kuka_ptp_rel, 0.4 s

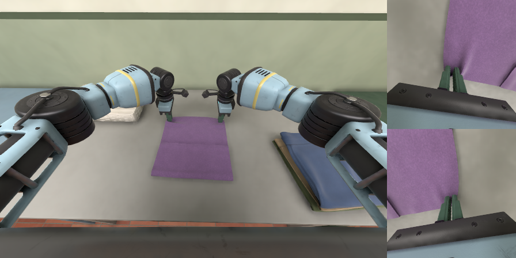R joints 112 14 -94 54 88 -82 -48, 649 -134 20, 1 -1 -100, 100 -3 1, 5. L joints 114 11 -98 50 92 -80 -53, 656 117 23, 1 0 -100, -100 4 -1, 9. Torso joints 383. Base. Head 0 50. Camera 201 0 480, 64 0 -77, 0 -100 0

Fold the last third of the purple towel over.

R: PTP_REL {A1 1.98, A2 4.81, A3 0.65, A4 11.25, A5 -1.16, A6 -0.86, A7 7.27}
R: GRIP(0.2)
L: PTP_REL {A1 2.80, A2 5.21, A3 0.36, A4 12.36, A5 -1.68, A6 -0.73, A7 6.79}
L: GRIP(7.2)
